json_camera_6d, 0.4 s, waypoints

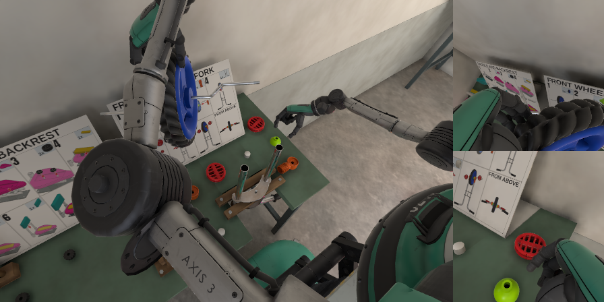R 223 -82 960, -36 76 54, -75 -58 32, 35, tips 15 13 125, 15 81 126, 7 44 75, -10 41 66, -22 39 59. L -126 -184 516, 12 53 84, 99 -3 -12, 44, tips 15 -17 125, 21 -76 126, 5 -76 125, -12 -75 122, -28 -71 109. Base. Camera 804, 5 -54 -84
{"right": {"position": [0.223, -0.082, 0.960], "rotation": [-0.558, 0.286, -0.779, -0.747, -0.583, 0.321], "gripper": 0.035, "thumb": [0.015, 0.013, 0.125], "index": [0.015, 0.081, 0.126], "middle": [0.007, 0.044, 0.075], "ring": [-0.010, 0.041, 0.066], "little": [-0.022, 0.039, 0.059]}, "left": {"position": [-0.126, -0.184, 0.516], "rotation": [0.035, -0.849, 0.528, 0.992, -0.035, -0.121], "gripper": 0.044, "thumb": [0.015, -0.017, 0.125], "index": [0.021, -0.076, 0.126], "middle": [0.005, -0.076, 0.125], "ring": [-0.012, -0.075, 0.122], "little": [-0.028, -0.071, 0.109]}, "base": [0.000, 0.000, 0.000]}

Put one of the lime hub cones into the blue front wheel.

{"right": {"position": [0.223, -0.082, 0.960], "rotation": [-0.557, 0.295, -0.776, -0.749, -0.583, 0.315], "gripper": 0.035, "thumb": [0.015, 0.013, 0.125], "index": [0.015, 0.082, 0.126], "middle": [0.007, 0.044, 0.075], "ring": [-0.010, 0.041, 0.065], "little": [-0.021, 0.040, 0.059]}, "left": {"position": [-0.129, -0.182, 0.512], "rotation": [-0.262, -0.835, 0.483, 0.955, -0.295, 0.008], "gripper": 0.030, "thumb": [0.018, -0.064, 0.106], "index": [0.020, -0.048, 0.118], "middle": [0.005, -0.058, 0.119], "ring": [-0.011, -0.068, 0.121], "little": [-0.028, -0.071, 0.109]}, "base": [0.000, 0.000, 0.000]}
